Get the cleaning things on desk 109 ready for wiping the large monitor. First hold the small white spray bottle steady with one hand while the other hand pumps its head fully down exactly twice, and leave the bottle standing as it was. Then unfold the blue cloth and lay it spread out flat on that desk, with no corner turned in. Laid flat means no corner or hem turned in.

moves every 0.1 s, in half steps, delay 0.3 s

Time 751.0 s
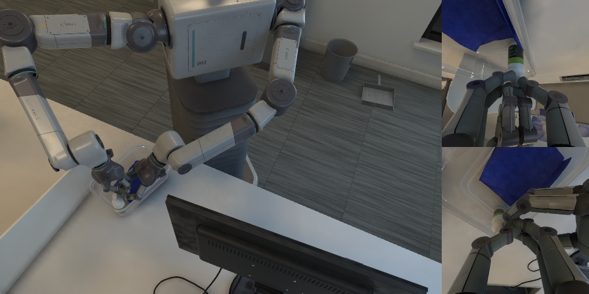C553 R432742389521598498596480517000t500501641i512502646m488501645e367641455 L433746389434565462549500413008t500514645i512491645m488488646e557689449

Rt500493503i500500499m500502501 Lt500492499
Ri500500499 Lt500494498i500502499m500503499
Ri500500499m500503501 Lt500491496i500504498m500507498
R502500502t500494502 Lt500490494i500504497m500508497
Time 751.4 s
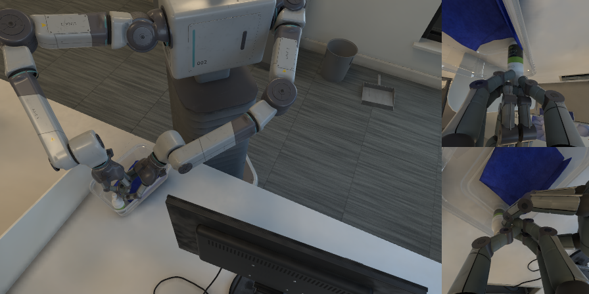C553 R432742389521598498597480517000t500500642i512503646m488500645e367641455 L434746389434565462549500413006t500512647i512494647m488485647e557689449

R502492502 Lt500497496i500497499m500503498
R504480503t500493502 Lt500510499i500483501m500492499
R504464501m500504502 Lt500519500i500475502m500485500
R502450502 L503498505t500520501i500478502m500485501
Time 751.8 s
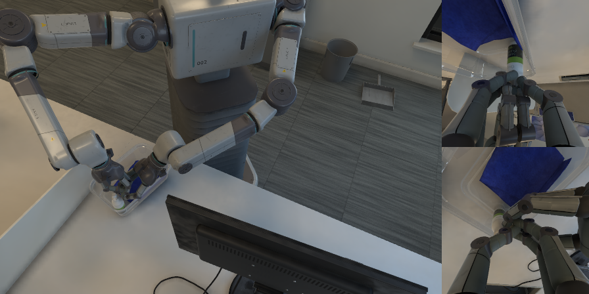C553 R432742389521598498597480516000t500500641i512503646m488500645e367641455 L434746389434565462549500413001t500510646i512498645m488486647e557689449

R491444503i500501501 Lt500513501
R484444501t500494503 Lt500505500i500494500
R476446500
R470446499
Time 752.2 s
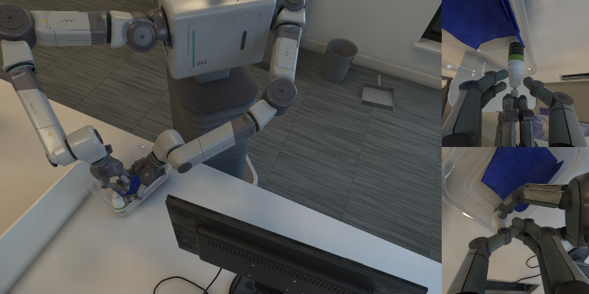C553 R432736389521598498597480517000t500498640i512502646m488502646e367637457 L433746389433564462549500413032t500525645i512477646m488475646e557689449

R474456500t500494503
R482468501
R492482501i500502500
Rt500493502m500503500
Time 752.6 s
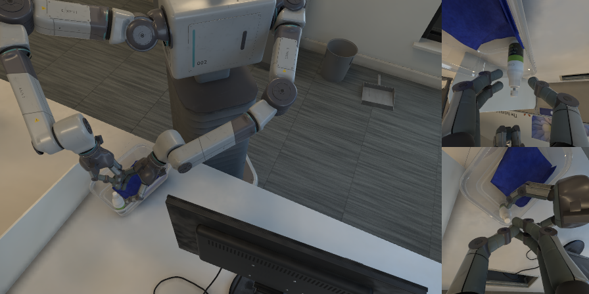C553 R427724388521598498597480517000t500498640i512502646m488502646e368629463 L433746389434565462549500413042t500530645i512471647m488471647e557689449

hold
Rm500503501
Rt500496502 L503494505
R502498502500494502500t500494502i500506501m500506501 L509486508
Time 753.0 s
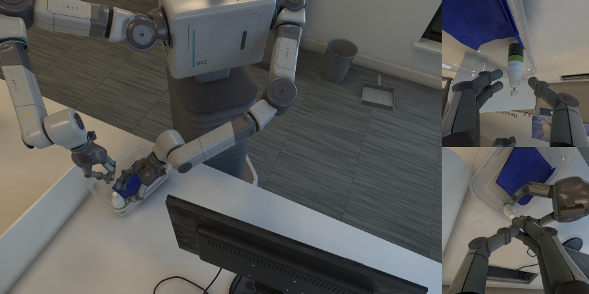C553 R424720388521598498596480517000t500498640i512502646m488502646e368627465 L433746389434565462549500413042t500530645i512471647m488471647e557689449

R502502502499488504500t500485502i500517501m500517501 L518476511
R504504501497480506500t500479502i500523501m500523500 L535458518
R504506501497472506500i500520500m500519500 L551446525
R506508501497468506500i500512500 L569446524499504504500e581474491
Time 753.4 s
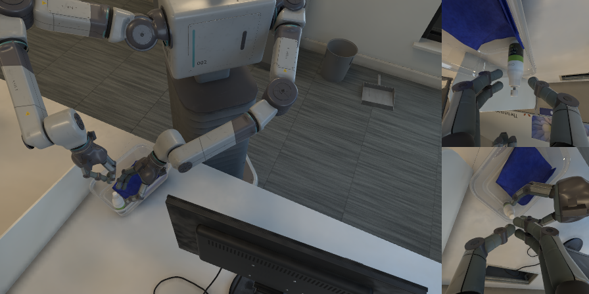C553 R424720388520598498596480518000t500491643i512505646m488506647e368627465 L434745390434565462549500413042t500530645i512471647m488471647e558689449

R506510501497466508500 L584452520499508506500
R504510501496466510500 L599462515497510506500
R504508499497464508500m500500499 L609470513497510508500
R504508499497464508500i500500499 L614474509498512510500
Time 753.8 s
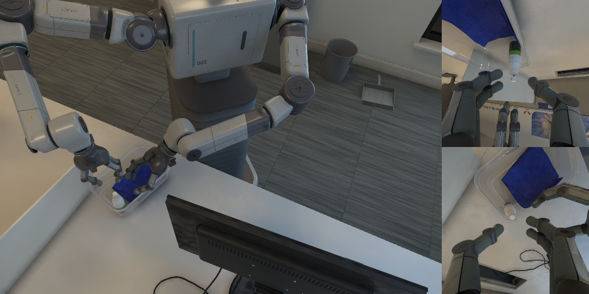C553 R425722388517599500592484537039t500471645i512527647m488528647e368630462 L444735394433564463548500413042t500530645i512471647m488471647e572684446

R504510501497466508500t500501500i500499499 L612476509498512510500
R506510501497466508500t500501501 L610474509496512510500
R504508501497466508500 L612476509496512510500
R504508501497466508500 L610476509496512510500
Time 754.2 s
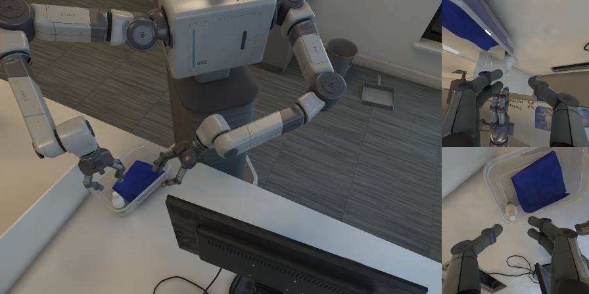C553 R426726387510599502577491563042t500470645i512529647m488528647e368635458 L470728396426558467541501409042t500530645i512471647m488471647e602685454

R504510501497466508500 L610476509496512510500
R504512501497468508500 L612474509496512510500
R504512503497474508500 L610474509496512510500
R504516503499482504500 L612474507496512510500
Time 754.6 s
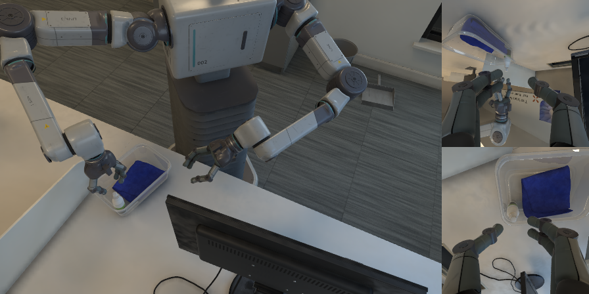C553 R426728387504600501559497581040t500471646i512528646m488528646e367640455 L495723398419552473533501406042t500530645i512471647m488471647e621691470

R502520502500490502500 L612474509496512510500
R500524502 L608476508496512510500
R502526502 L596478508497512508500
R500528502 L574482506497508506500
